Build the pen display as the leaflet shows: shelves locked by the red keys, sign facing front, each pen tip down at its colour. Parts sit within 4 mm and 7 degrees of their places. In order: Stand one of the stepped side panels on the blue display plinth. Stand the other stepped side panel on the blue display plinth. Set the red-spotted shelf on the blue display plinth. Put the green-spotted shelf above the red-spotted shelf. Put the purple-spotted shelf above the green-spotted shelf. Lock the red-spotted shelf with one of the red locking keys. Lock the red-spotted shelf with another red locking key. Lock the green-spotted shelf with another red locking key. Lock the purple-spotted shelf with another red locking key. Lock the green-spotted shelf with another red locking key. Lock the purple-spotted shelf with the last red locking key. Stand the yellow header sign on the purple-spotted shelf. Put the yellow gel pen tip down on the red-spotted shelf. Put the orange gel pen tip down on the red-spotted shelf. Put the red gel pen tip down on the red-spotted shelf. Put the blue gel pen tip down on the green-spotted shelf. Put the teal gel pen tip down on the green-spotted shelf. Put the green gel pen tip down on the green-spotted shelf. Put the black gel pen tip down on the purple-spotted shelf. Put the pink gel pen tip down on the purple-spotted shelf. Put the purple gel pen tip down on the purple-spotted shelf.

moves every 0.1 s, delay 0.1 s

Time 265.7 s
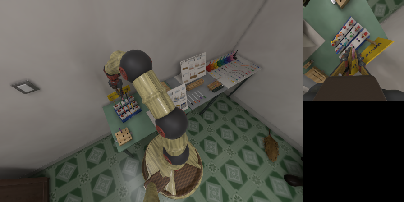C555 R432683390501600500401501511009e489557322

R502502500
R502501500
hold
hold
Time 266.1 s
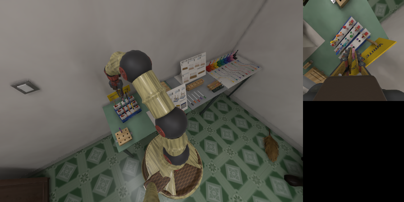C555 R432684390501600501401501511009e489557322

R501498500500500500511
hold
hold
hold
hold
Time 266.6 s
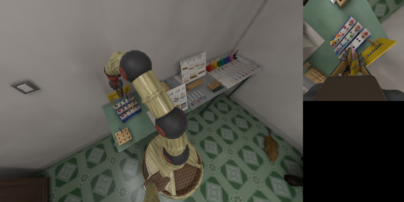C555 R432684390501600500401501511018e489557322

hold
hold
hold
R502492499
R502483499
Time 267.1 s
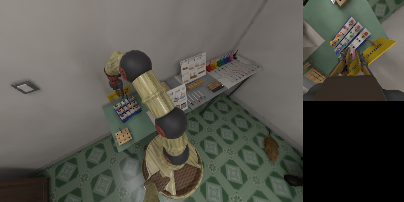C555 R432684390501600500401501511020e489557322

R502471498
R502466496
R502474488
R502489477
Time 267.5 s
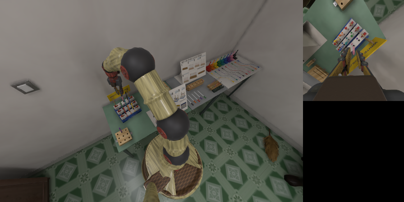C555 R433673388501600501401501511020e492552317

R502506463499501500500
R502516453
R503523447
R503523445500501501500
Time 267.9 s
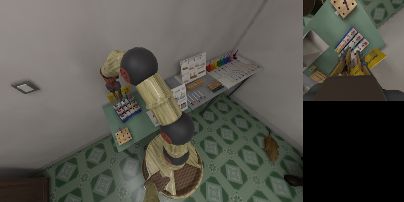C555 R433678371501600501401501511020e494549309

R503524445500502501500
R503524445
R503524446499502500500
R503523446
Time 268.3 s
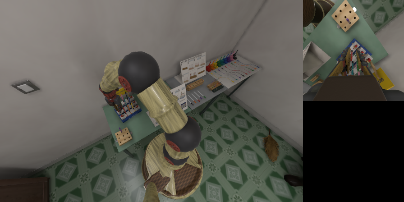C555 R434689349501600501401500514020e494548301

R503523446
R502522448499501501500
R503519455
R502514464499501501500
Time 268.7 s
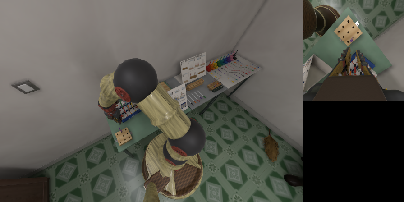C555 R435698329501600501401500515020e492548295

R502509476
R501506485
R502502493
hold
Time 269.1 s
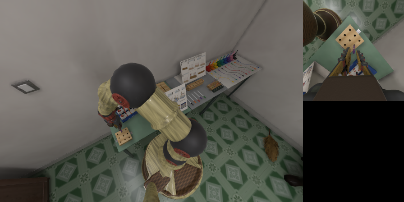C555 R435701322500600501401500516020e491549293

hold
hold
hold
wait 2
R501504500
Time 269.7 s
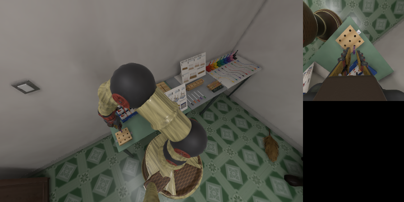C555 R435701322500600500401500516020e491548293

R501511500500501501500
R501519500499501502500
R500521501
R500517501500500502500
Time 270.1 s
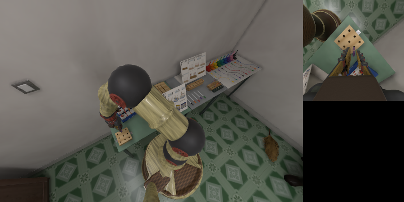C555 R434708322499600499401499517020e488552295

R501511500500500502500
R502504500
hold
hold
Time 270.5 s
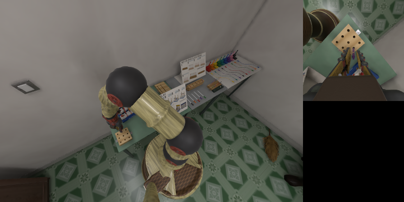C555 R435712322497600499401497517020e486554296

R501498500500500500488
hold
hold
hold
hold
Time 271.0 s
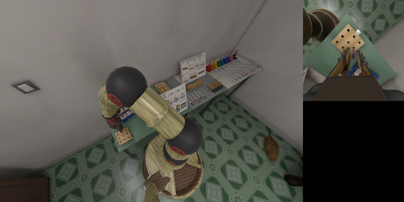C555 R434712322497600499401497517020e486554296

hold
hold
hold
hold
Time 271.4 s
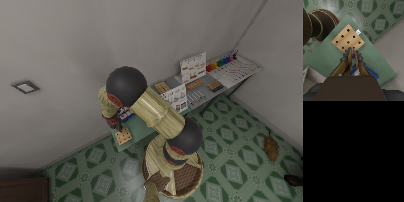C555 R434712322497600499401497517009e486554296

hold
R502491499
R501482500
R501466502
R500454506
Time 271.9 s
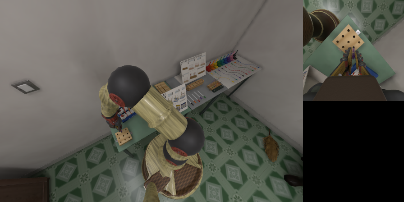C555 R435705322497600499401497517009e490550294

R497449519
R494453532
R491460543
R489465549
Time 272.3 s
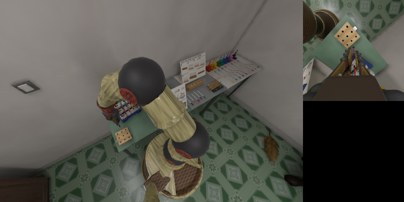C555 R431687334497600499401497517009e497544294

R489467551
R490467551
R491467550
R491468550501499500500
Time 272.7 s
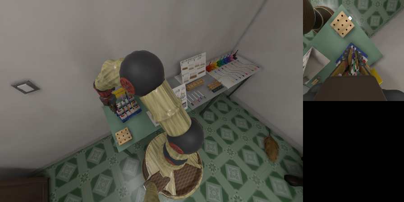C555 R427674353497600498401497517009e496545300

R492473551
R493481552501498499500
R498496548501497498500
R501509541502496498500
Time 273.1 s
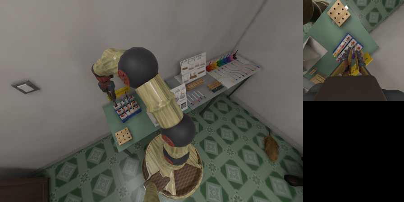C555 R424667374499600499401499514009e492549310

R503518527502496499500
R503519517
R502517507501499500500
R502513502
